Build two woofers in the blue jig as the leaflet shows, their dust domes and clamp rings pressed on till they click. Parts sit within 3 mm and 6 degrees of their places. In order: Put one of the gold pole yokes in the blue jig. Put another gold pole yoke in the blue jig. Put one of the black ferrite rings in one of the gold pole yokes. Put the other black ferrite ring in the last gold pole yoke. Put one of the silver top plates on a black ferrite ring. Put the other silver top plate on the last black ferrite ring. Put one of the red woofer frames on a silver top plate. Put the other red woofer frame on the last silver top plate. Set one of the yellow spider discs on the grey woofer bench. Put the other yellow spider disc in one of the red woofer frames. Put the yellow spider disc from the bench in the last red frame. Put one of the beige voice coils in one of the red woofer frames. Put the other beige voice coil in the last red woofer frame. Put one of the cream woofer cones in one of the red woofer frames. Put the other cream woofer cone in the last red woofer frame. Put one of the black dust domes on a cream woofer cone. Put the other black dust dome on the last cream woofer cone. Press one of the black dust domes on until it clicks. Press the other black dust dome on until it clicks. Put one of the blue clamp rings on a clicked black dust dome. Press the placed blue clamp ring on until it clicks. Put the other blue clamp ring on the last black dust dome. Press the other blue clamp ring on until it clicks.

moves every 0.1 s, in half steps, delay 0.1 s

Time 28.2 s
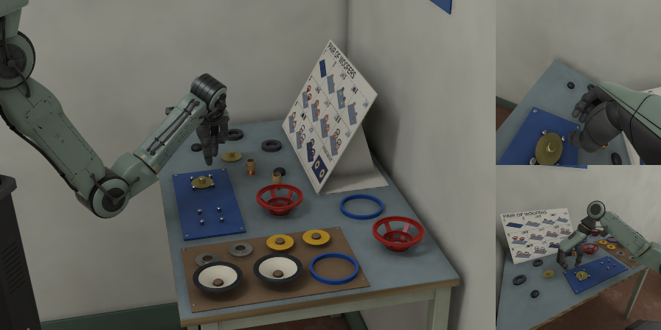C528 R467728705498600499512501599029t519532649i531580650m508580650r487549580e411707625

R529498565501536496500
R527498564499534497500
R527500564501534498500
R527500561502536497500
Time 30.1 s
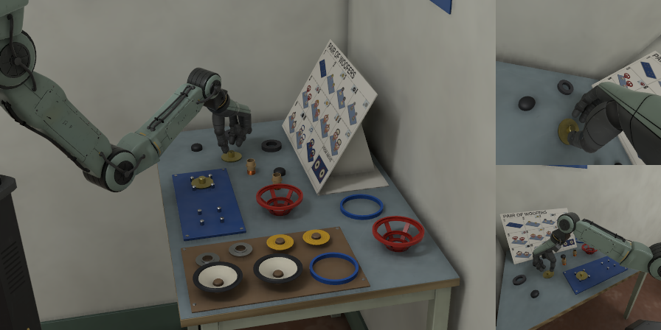C528 R478739730500600500555500584029t519532649i531580650m508580650r487549580e412701638

R501522498
R500510500
R500504500
hold
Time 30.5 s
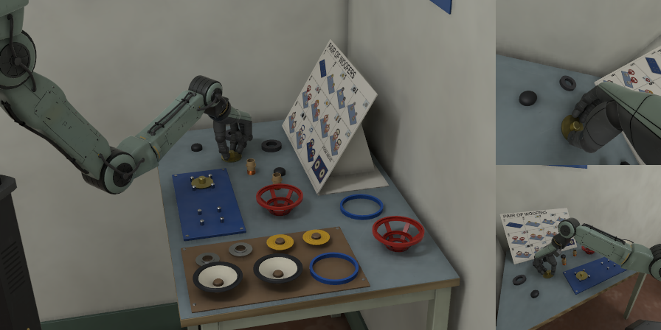C528 R479741730500600500555500584029t519532649i531580650m508580650r487549580e412702637

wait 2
Rt500505500i500497500m500497500
Rt500507500i500495500m500496500
Rm500496500
R500500500t500505500i500495500m500496500
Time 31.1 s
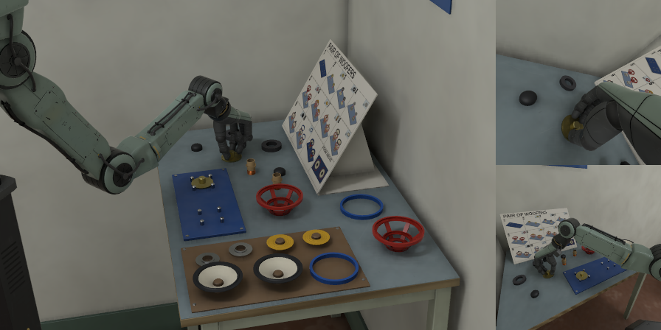C528 R479741730500600500555500584019t519538649i531576650m508576650r487549580e412702637

Rt500505500i500495500m500496500
Rt500505500i500495500m500496500
Rt500506500i500495500m500495500
Rt500500499i500497500m500495500
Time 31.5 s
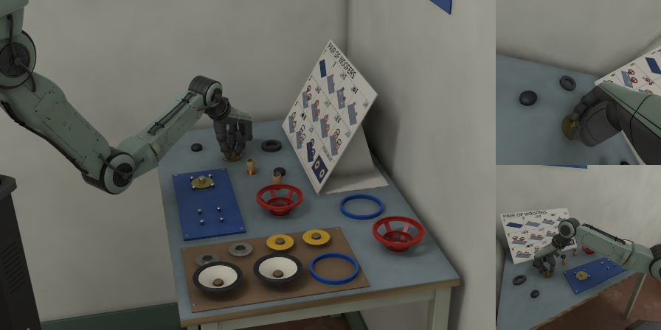C528 R479741730500600500555500584011t519542649i531571650m508572650r487549580e412702637

Rt500503499i499498500m501500500
Rt501508498i499497499m500499499r500500499
Rt502514496i499496498m500498498r500500496
Rt502515495i499494497m499495497
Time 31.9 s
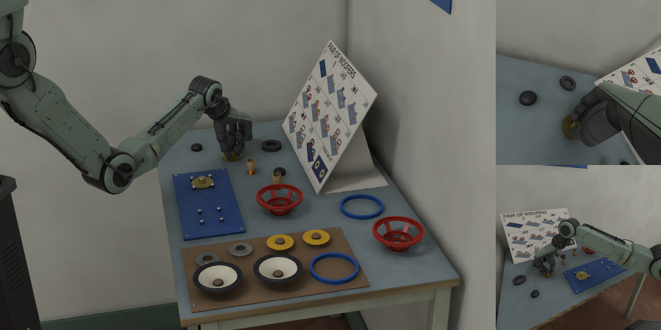C528 R479741730500600500555500584009t519543649i531571650m508571650r487549578e412702637

Rt502513496r500500496
Ri498492498m500494498r500500497
Rr500500497
Rr500501497
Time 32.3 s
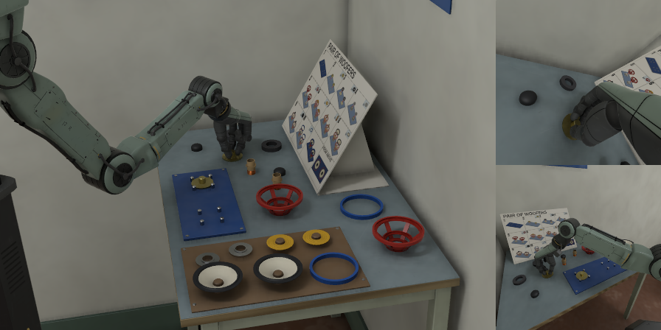C528 R479741730500600500555500584008t519544649i531570650m508570649r487549573e412702637

hold
R500494500t501513496r500501497
R500482500
R499460497r500501497
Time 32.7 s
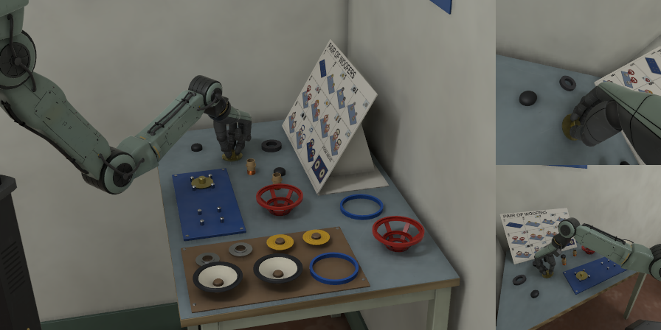C528 R479739730500600500555500584008t519544649i531570650m508570649r487550570e412702638

R498436492
R495436471498508499500
R491460441497518501500r500501499
R487484417499526502500
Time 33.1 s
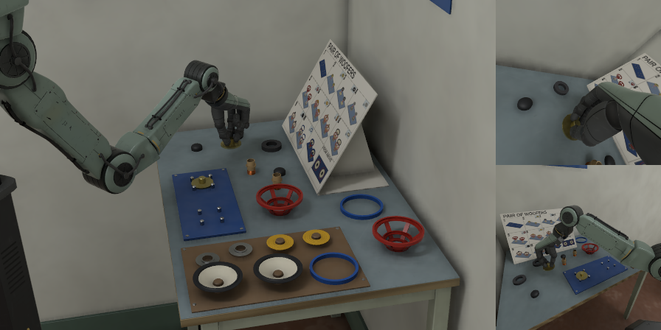C528 R477728723500600500560500580008t519544649i531570650m508570650r486551568e411703636

R486494402500530500500
R485498396500530500500
R484500394499530502500
R484500394499530502500
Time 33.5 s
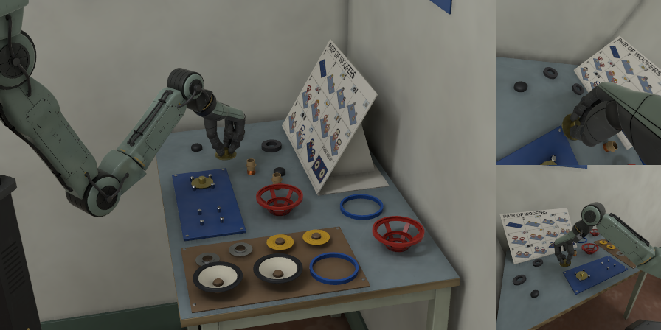C528 R474727701500600501577499564008t519544649i531570650m508570650r486552568e402711622

R483500395497530501500
R484498394497530501500
R486498395497530501500
R486500395497530501500
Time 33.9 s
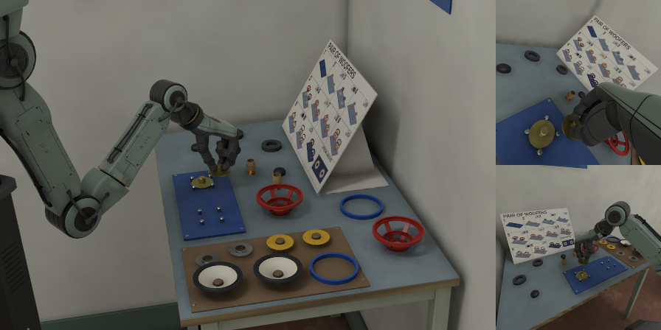C528 R470726675501600501590499543008t519544649i531570650m508570650r486552568e392715610

R483500395499530502500
R483500395499530502500
R485498396497530501500
R487508417497524501500
